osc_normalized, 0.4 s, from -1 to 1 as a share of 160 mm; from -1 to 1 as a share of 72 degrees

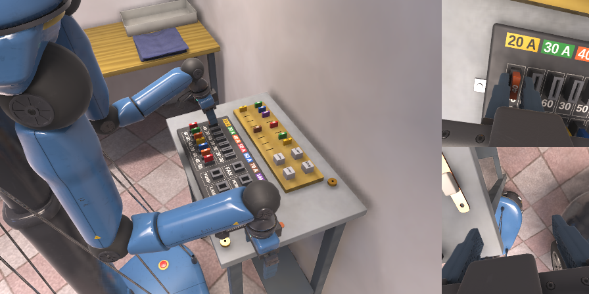R 363 -284 67, 0 0 -100, 0 -100 0, 94. L 429 276 65, 21 0 -98, 0 -100 0, 18. Base. Camera 188 -635 806, 20 70 -69, 94 -34 -7

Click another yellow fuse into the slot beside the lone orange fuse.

[0.000, 0.000, 0.000, 0.000, 0.000, 0.000, -1.00, 0.003, 0.001, 0.056, 0.000, 0.000, 0.000, 0.61, 0.000, 0.000, 0.000]
